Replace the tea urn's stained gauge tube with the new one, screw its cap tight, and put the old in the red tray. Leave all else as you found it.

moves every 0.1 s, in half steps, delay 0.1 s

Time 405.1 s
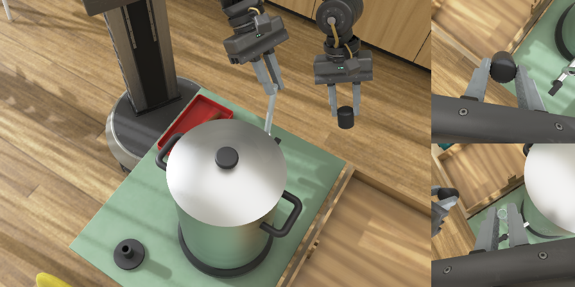C559 R531672381539574445419500442013e443618422 L571694383519587454405528512033e563627476

hold
hold
R498508499
R497518496
R497526496502500501500
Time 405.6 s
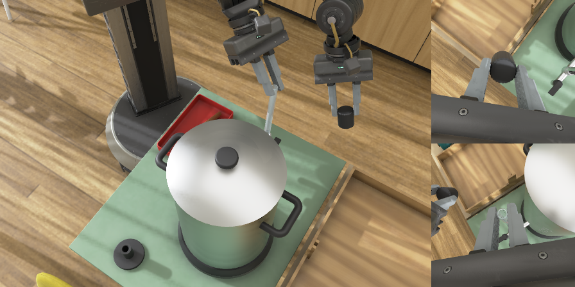C559 R531673382539574445419500442013e443619422 L571693383519587454405528512033e563627476

R498526499
R498534499
R500546500
R500566500
R500580500
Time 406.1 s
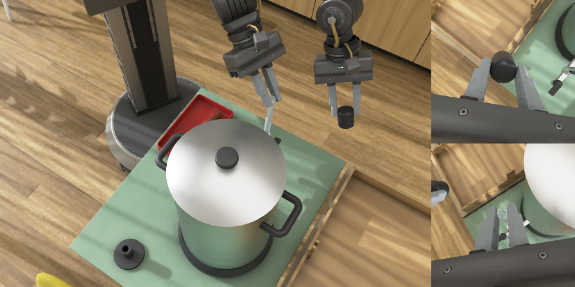C559 R531684381538575446419500442013e444624418 L571693383519587454405528512033e563627476

R500584500e505538480
R499580502
R499568502
R500556500
R501542498500500500504
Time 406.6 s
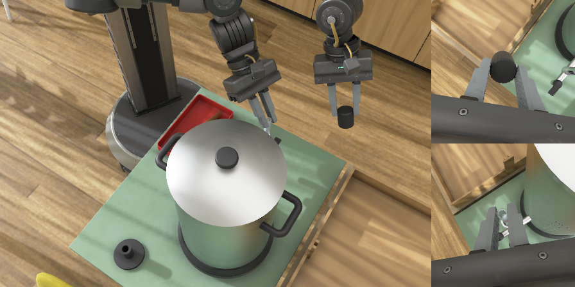C559 R531702381539575446419500442013e445633414 L571693383519587454405528512033e563627476

R498536499
R500534500
R500532500
R500520500
hold
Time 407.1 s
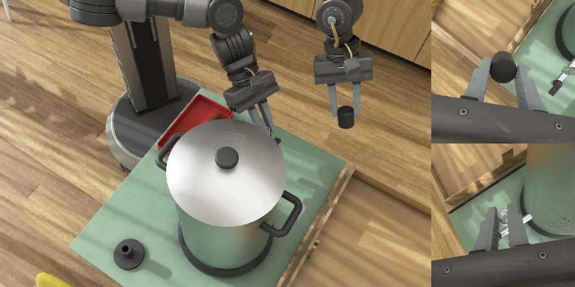C559 R531711381538575446419500442013e447638413 L571694383519587454405528512033e563627476

hold
hold
hold
R500500500500500500521
hold
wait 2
